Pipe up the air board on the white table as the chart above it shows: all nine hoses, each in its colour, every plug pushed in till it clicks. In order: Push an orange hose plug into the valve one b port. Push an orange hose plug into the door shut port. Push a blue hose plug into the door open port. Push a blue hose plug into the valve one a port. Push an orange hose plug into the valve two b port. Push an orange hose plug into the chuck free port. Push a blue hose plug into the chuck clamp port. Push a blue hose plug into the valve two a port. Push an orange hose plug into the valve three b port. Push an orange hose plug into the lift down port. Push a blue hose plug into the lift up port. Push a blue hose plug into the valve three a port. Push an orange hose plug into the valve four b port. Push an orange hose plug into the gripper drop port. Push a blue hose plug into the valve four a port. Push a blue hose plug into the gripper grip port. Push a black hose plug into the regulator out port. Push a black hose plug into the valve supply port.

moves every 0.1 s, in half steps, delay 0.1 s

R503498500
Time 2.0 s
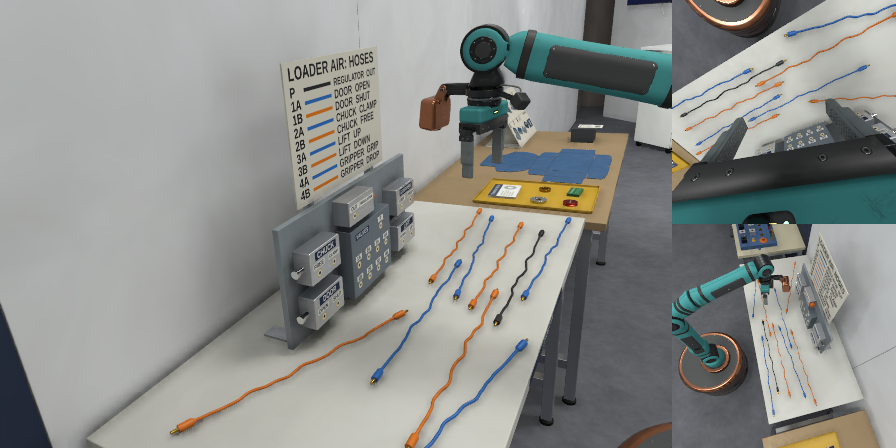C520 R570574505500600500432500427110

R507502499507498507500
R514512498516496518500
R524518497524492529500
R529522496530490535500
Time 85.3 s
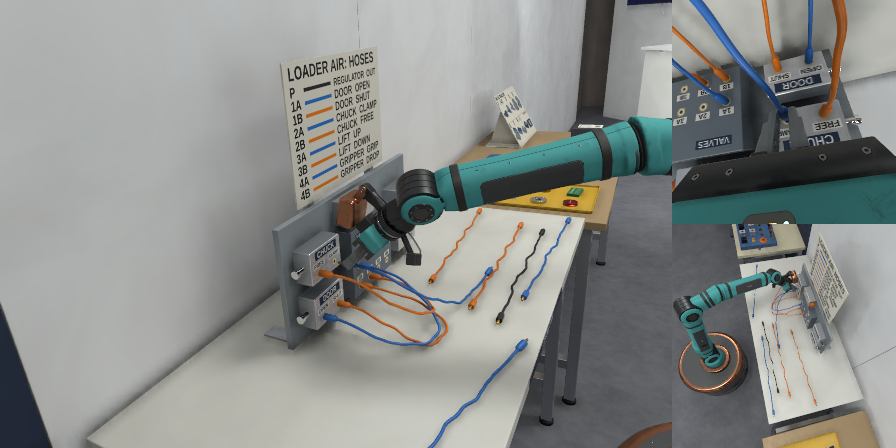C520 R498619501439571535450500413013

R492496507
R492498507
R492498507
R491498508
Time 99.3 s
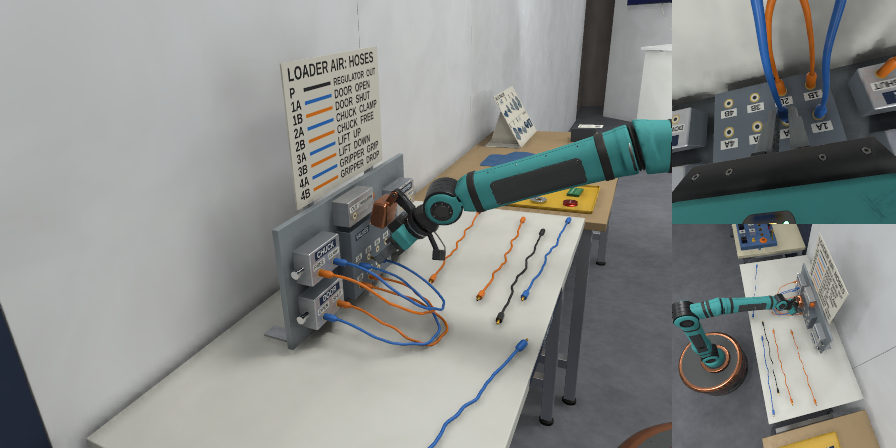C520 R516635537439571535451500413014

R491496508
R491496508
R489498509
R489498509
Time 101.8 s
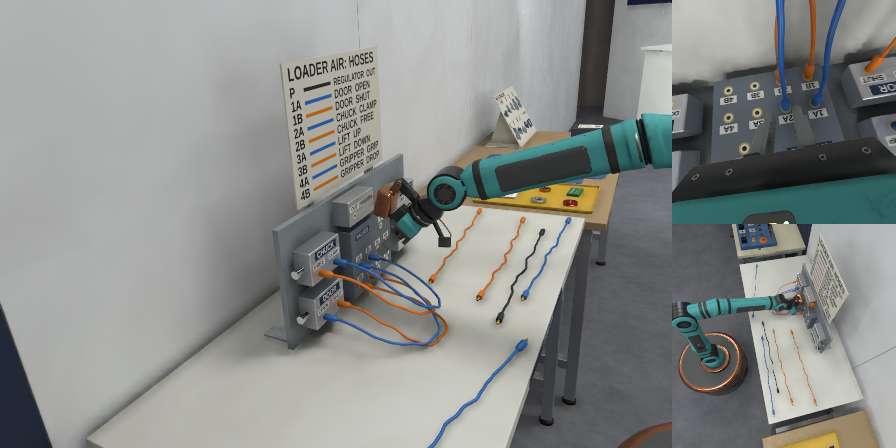C520 R521628538434571525465500406025

R557504526500452500500
R553512530500452500500
R550516532500452502500
R549520533500452502500
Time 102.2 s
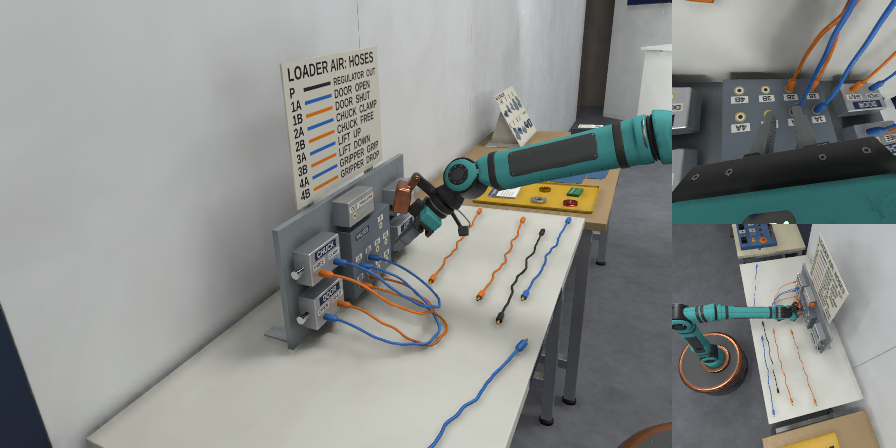C520 R531630543429571503496500400025

R549522534500452500500
R548524534500452500500
R548524535500452500500
R548524535498454500500
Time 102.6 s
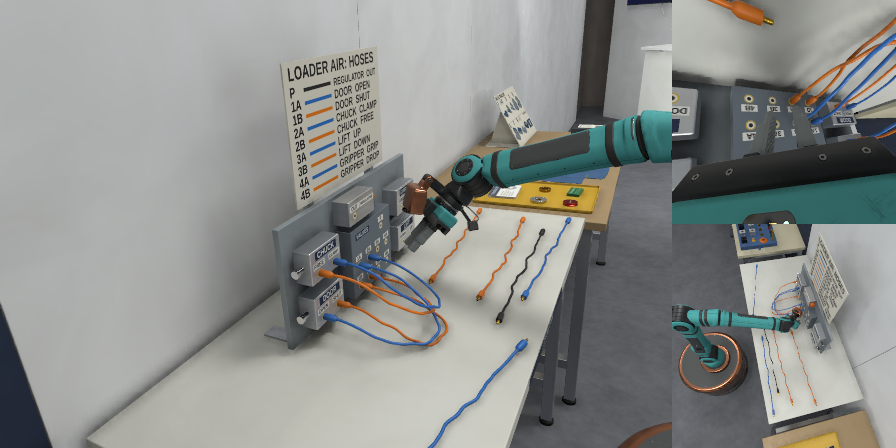C520 R538634549431571485521500402025

R548524535498454500500
R546524534500452500500
R545526533501452498500
R546526534501452498500
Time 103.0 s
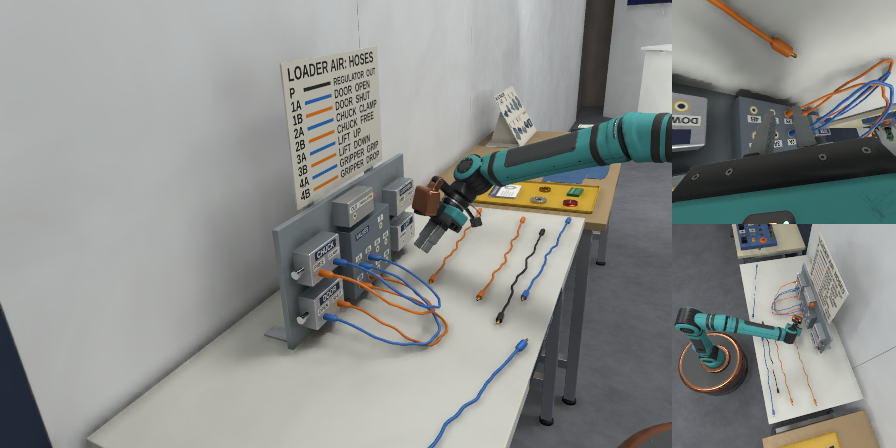C520 R546639555437570467547500412025

R547526534499454497500
R547526534498454499500
R547522534500454500500
R544520529501458498500
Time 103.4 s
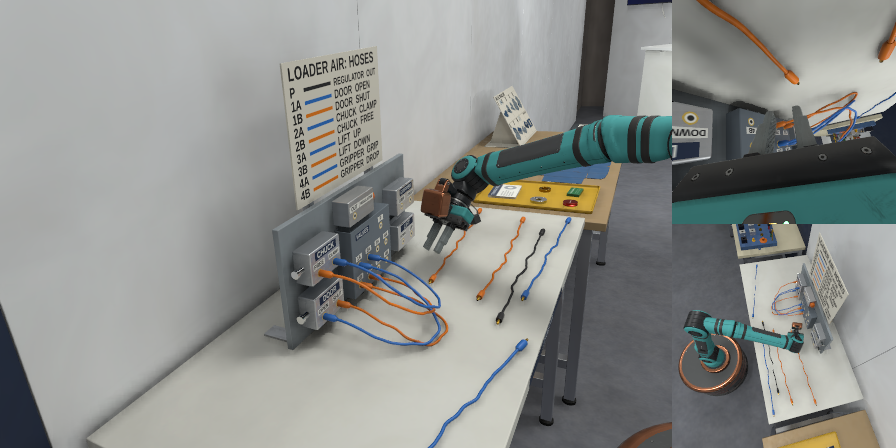C520 R554643561449570451569500428025

R531512519501470499500
hold
hold
hold
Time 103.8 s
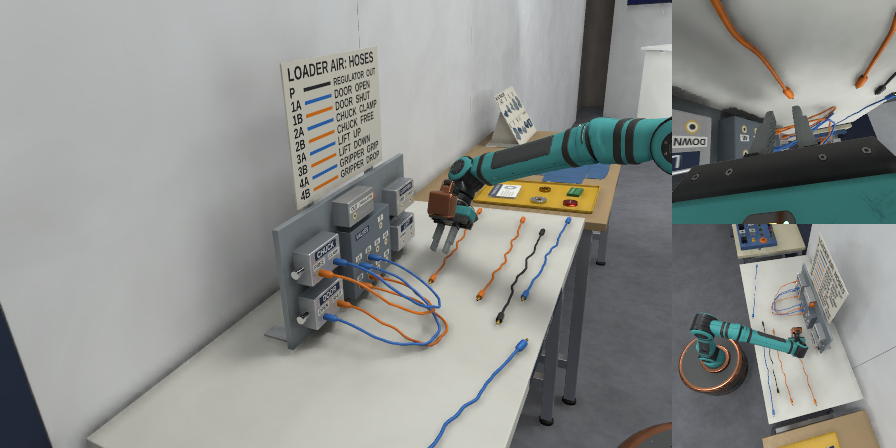C520 R558645563456571445578500438025

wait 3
R500500497
R499500496
hold
hold
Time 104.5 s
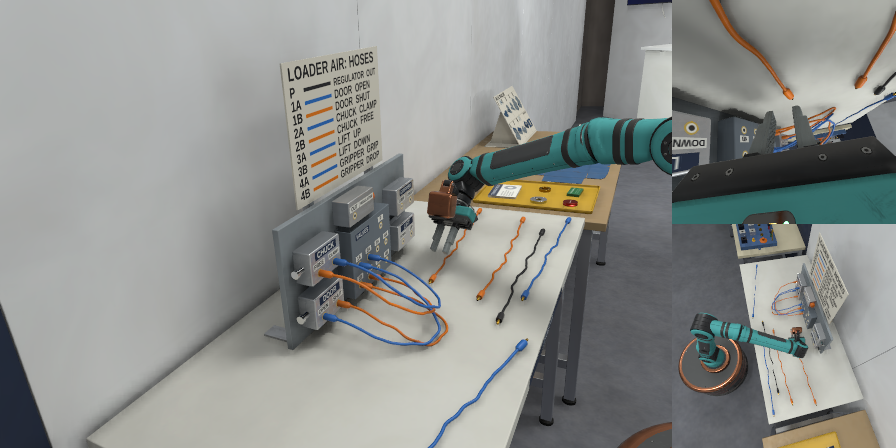C520 R558645563456571445578500438025

hold
R488508476500488500500
R475522453500478500500
R465538436500470500500
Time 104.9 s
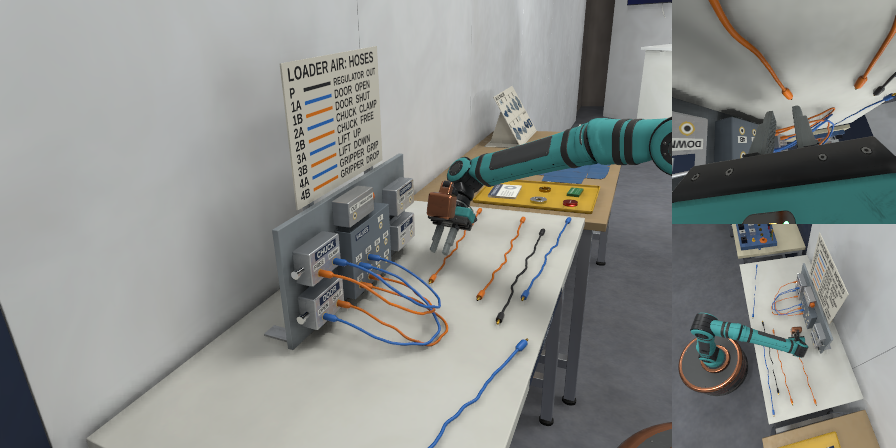C520 R556647560459571443581500442025

R467546437500470500500
R479546456500476500500
R490544476
R498536492
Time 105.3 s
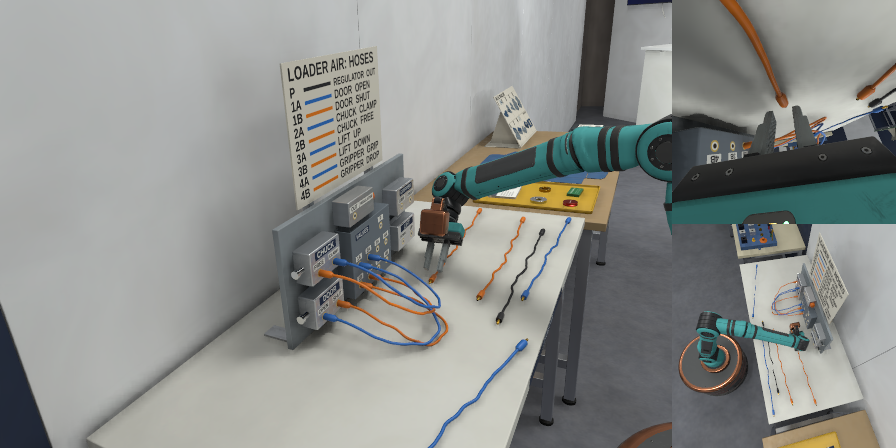C520 R551656552468571437589500455025

R501524497
R502512499
hold
R501500497
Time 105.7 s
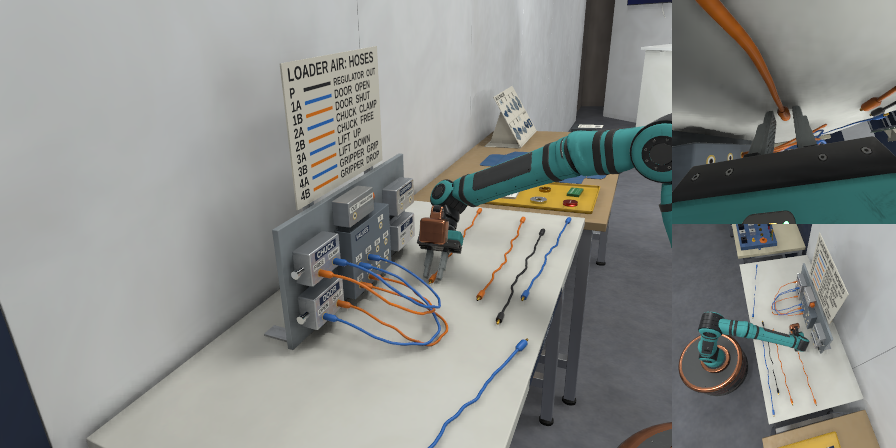C520 R551659552468571437589500455025

hold
hold
R502498499500500500476
hold
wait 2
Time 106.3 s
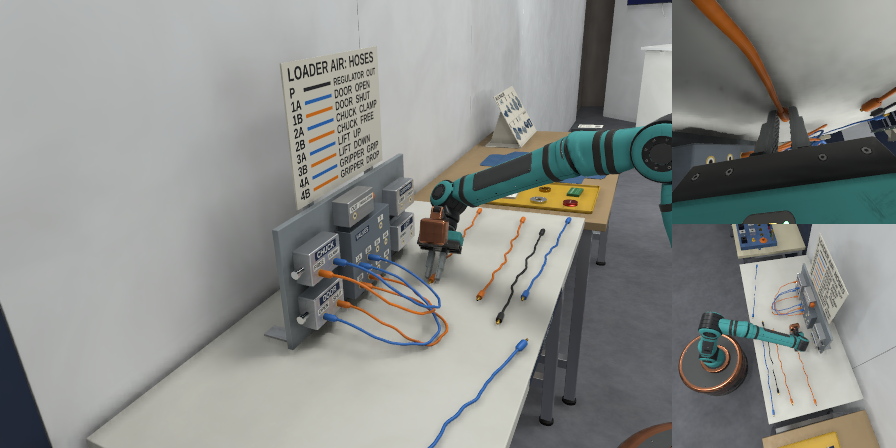C520 R551659552468571437589500455013

R501488497500504500500
R499474498500510500500
R498462496500522500500
R495462496500532500500
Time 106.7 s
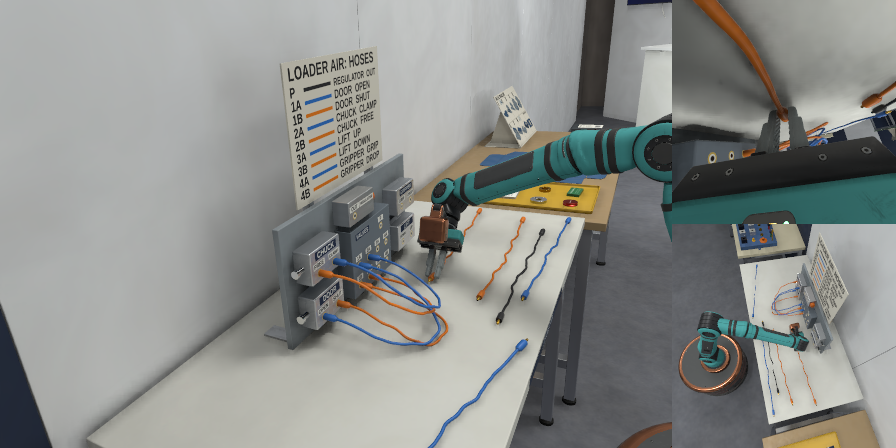C520 R551655552464571439585500448013

R492466493500542500500
R486472493501546502500
R483474490501548502500
R480478489501548502500
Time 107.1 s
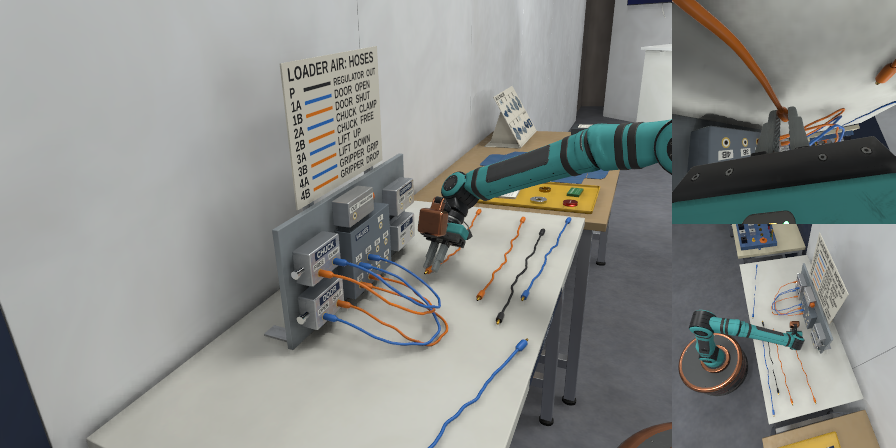C520 R548651550449571451569500427013

R480480489500548500500
R478480489500548500500
R478482489500548500500
R477482488502548501500
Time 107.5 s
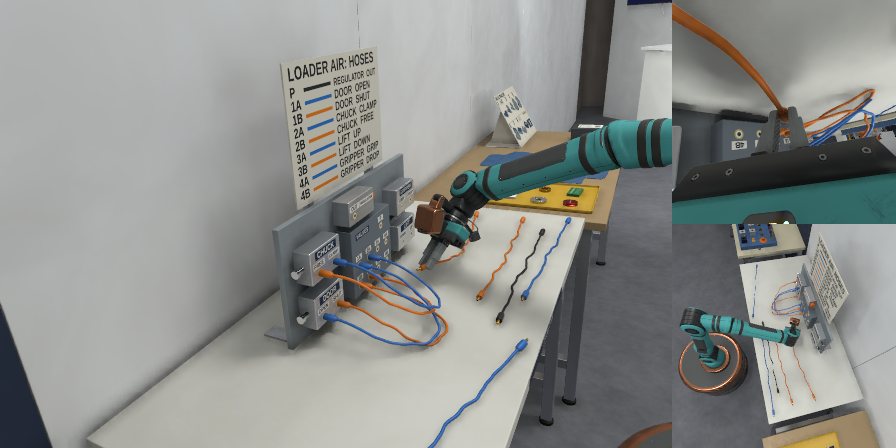C520 R544648548438571467545499411013

R475484486502548501500
R475484488502548501500
R475488488502548501500
R474490488502548501500
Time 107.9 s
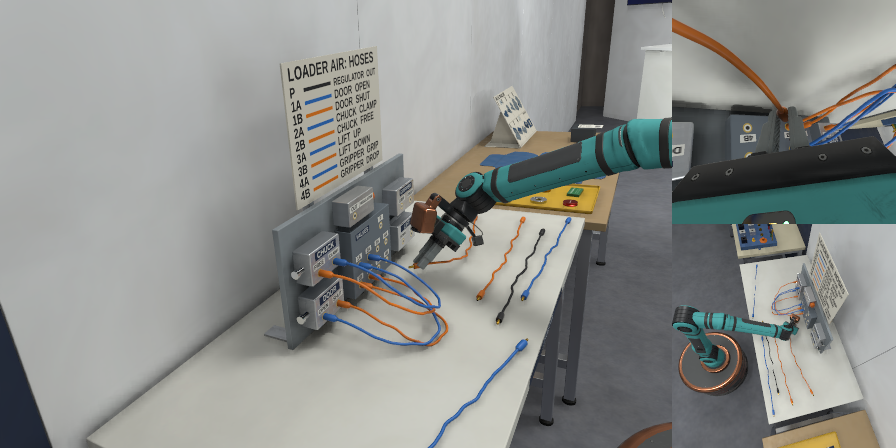C520 R540646547431571487518499402013

R474494488502548500500
R473494490500548500500
R473498492500548500500
R472502492500548500500
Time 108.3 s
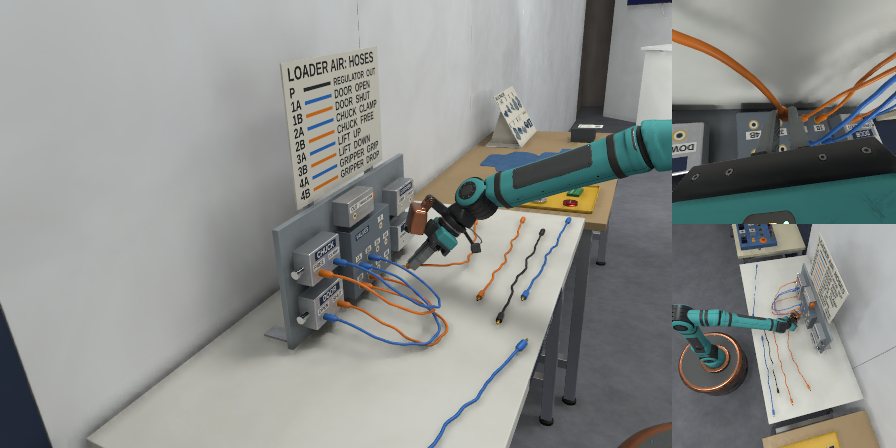C520 R535646545430571507490499401013

R474504494502546500500
R475506495502546502500
R475506499502544502500
R473506501501542502500
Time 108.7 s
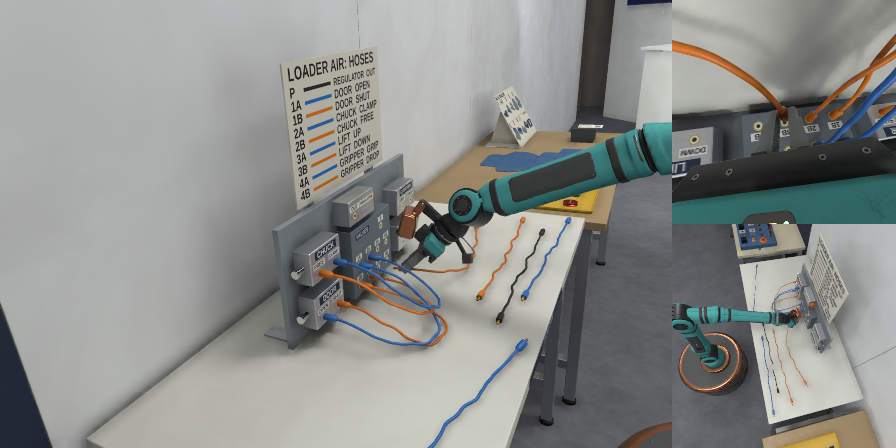C520 R531647545434571524466500406013

R472504506500538500500
R471502513500526500500
R471498514
R482498512
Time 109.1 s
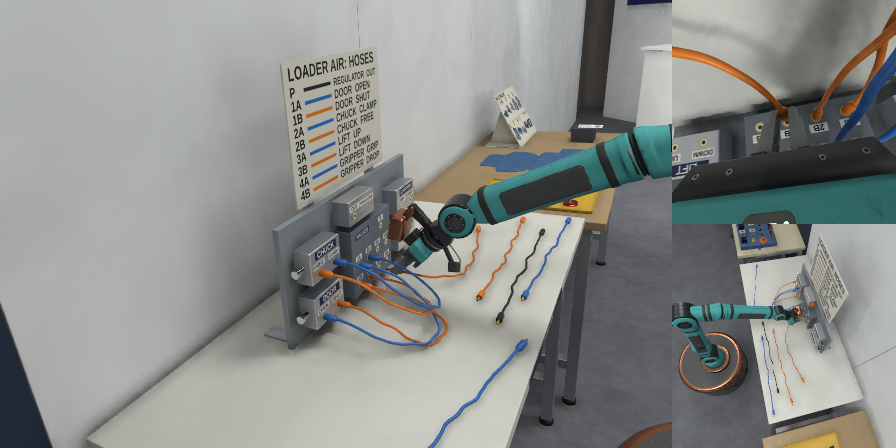C520 R525648547439571535451500413013

hold
hold
hold
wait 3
R504496500
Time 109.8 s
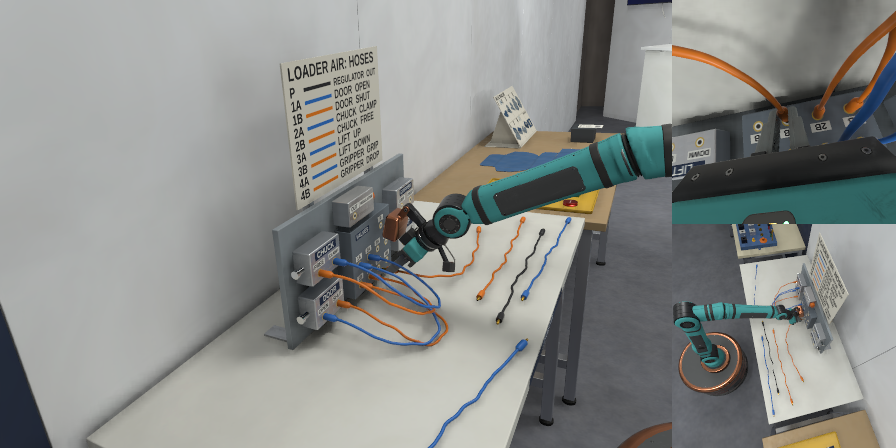C520 R524648547439571535451500413013

hold
hold
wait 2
R499498503
R496498505
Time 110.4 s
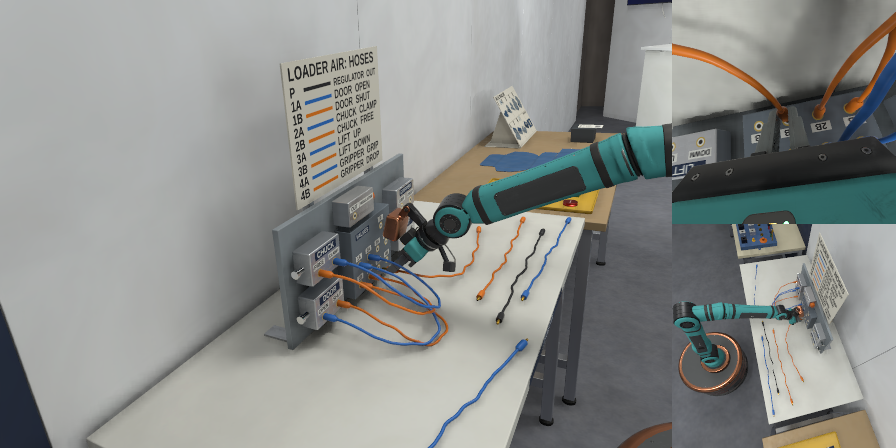C520 R525648547439571535451500413013

R492500507
R490498506
R490498506
R490498506
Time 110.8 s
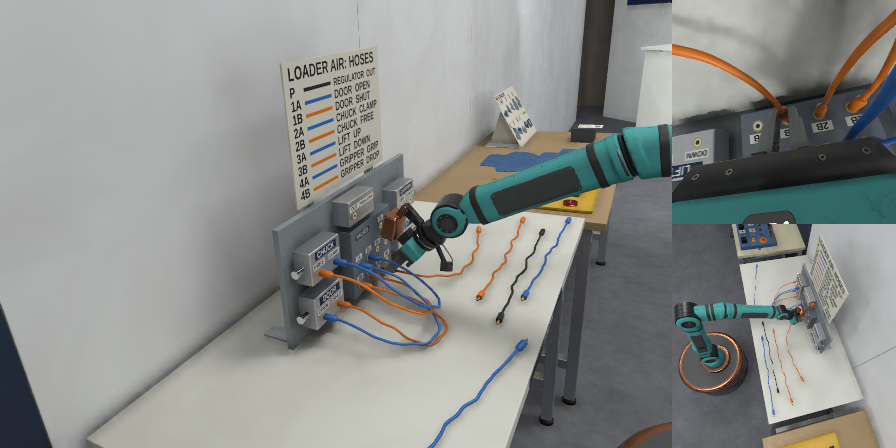C520 R522648548439571535451500413013

R490498506
R491496508
R487498510
R489498509
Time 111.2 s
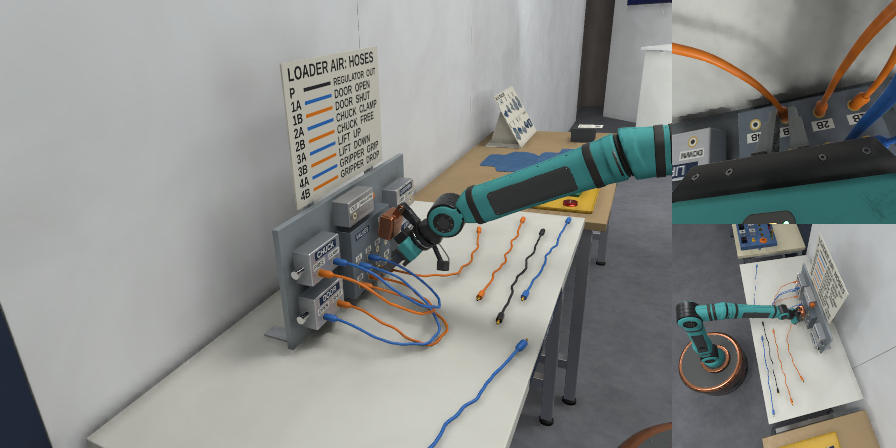C520 R521648549439571535451500413013

R489498509
R487500510
R484500512
R484500512
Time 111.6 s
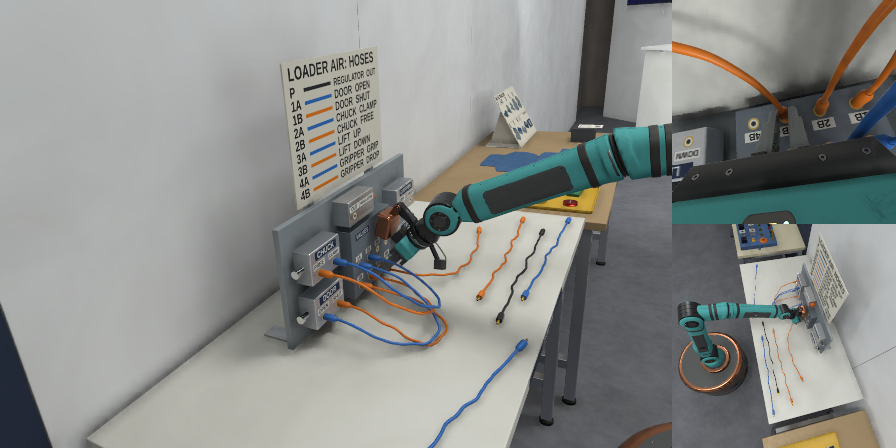C520 R519648550439572534451500413013

R502498499500500500500
R502498499501500502500
hold
hold
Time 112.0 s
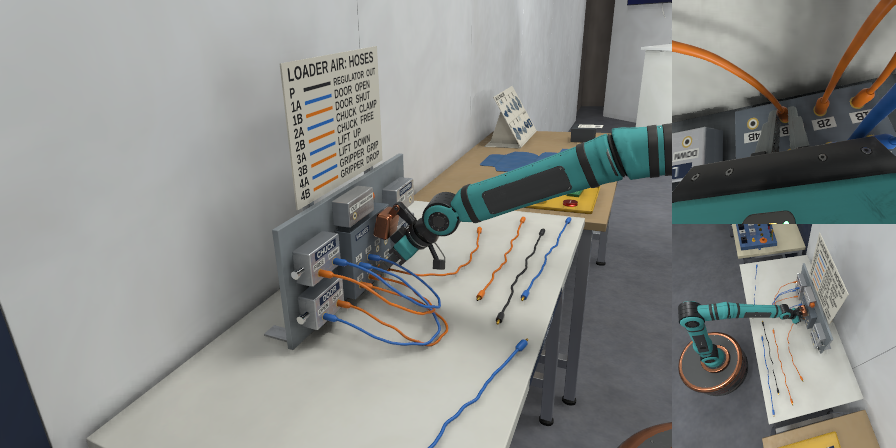C520 R519648550439571534451500413013

hold
R501498502
R501498502501500502515
R503498501501500502511
R504500500
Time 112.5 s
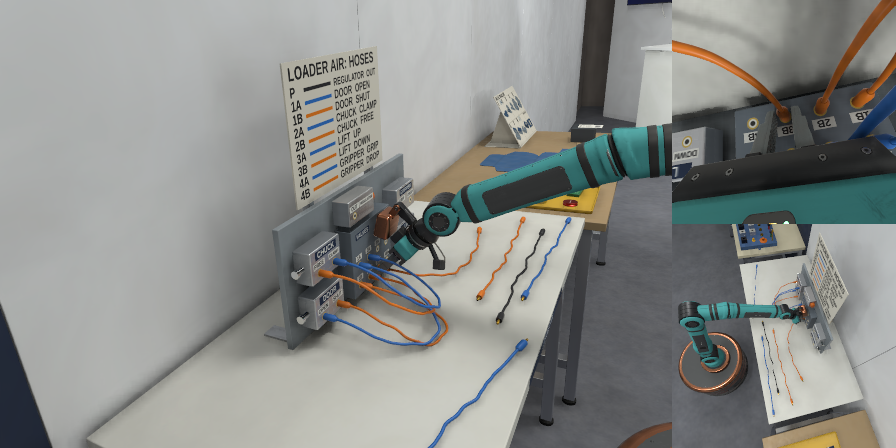C520 R519648550439571535451500413024

R508498498
R507496496
R514484492500502500500
R522466490500504500500
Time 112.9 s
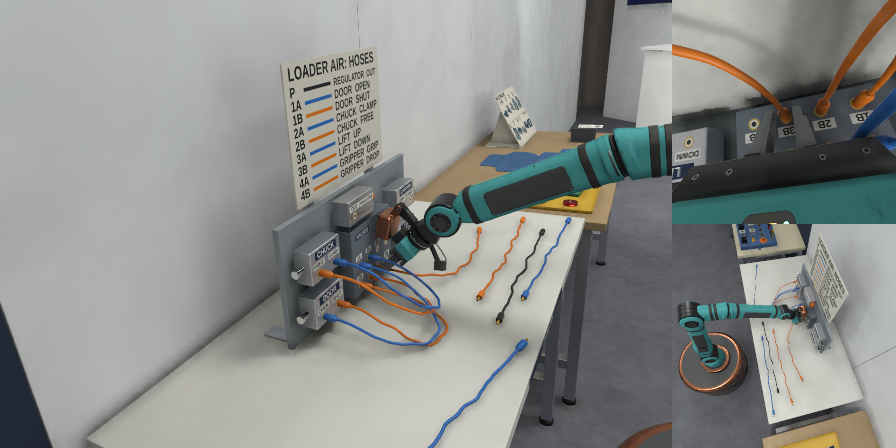C520 R520648550439571535450500413024

R547450501500514500500
R575446521500526500500
R597456549500538500500
R605470572500544500500
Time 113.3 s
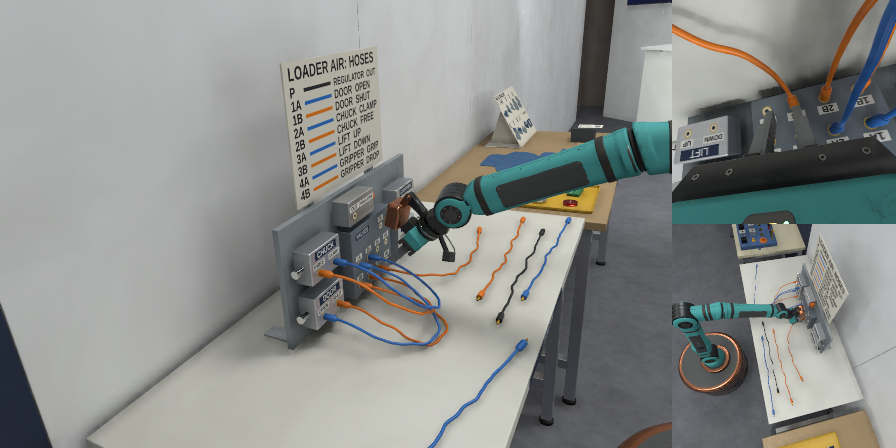C520 R533639554445571544437500422024

R605482586500548500500
R602490594500548500500
R603496598501548499500
R602498599501548498500
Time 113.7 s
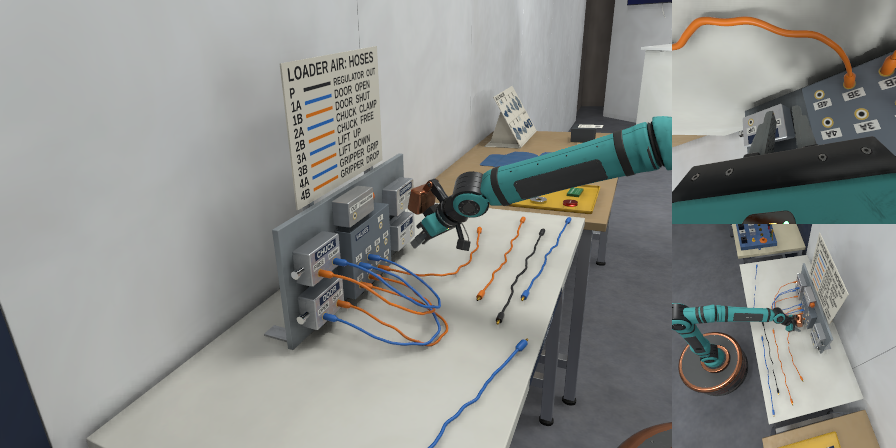C520 R548638568457571556420499439024

R602500600501548498500
R601500602501548498500
R601502602503548499500
R598502602503548499500
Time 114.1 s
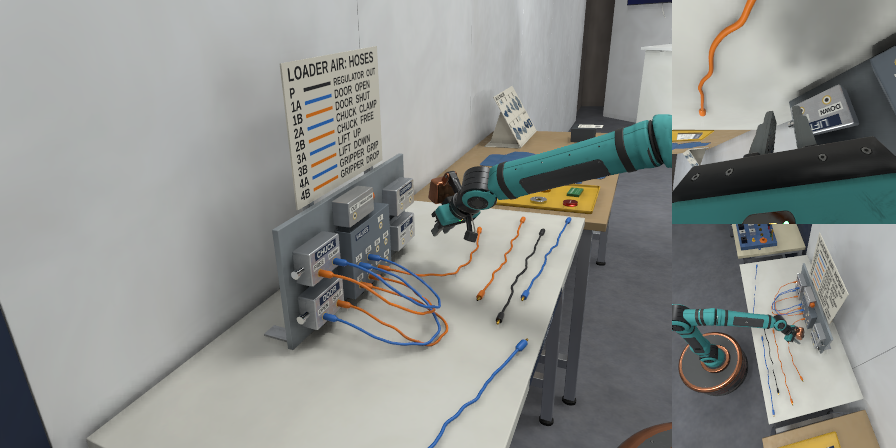C520 R567638587476571566406499467024

R600502601503548499500
R601502600501548498500
R598500597500548500500
R593498590500546500500
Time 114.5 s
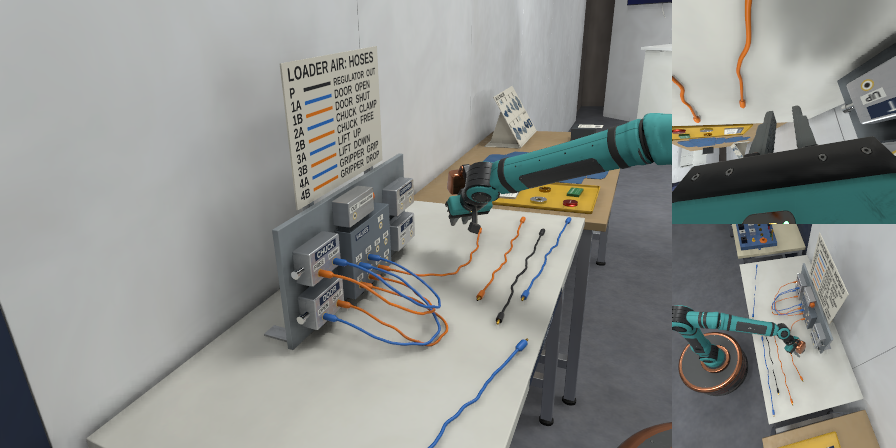C520 R584639604495571570400499494024

R579498578502538498500
R565498560502530498500
R543496539502520498500
hold
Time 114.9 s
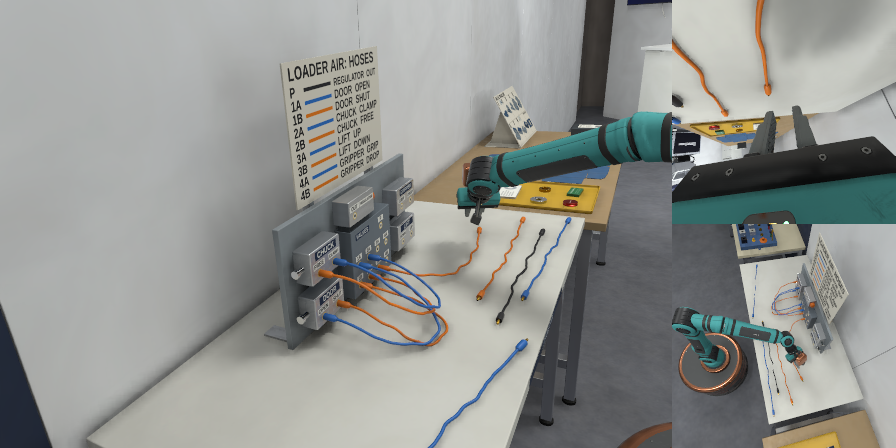C520 R594639614507571570401500510024

hold
hold
R502496500500500500500
hold
hold
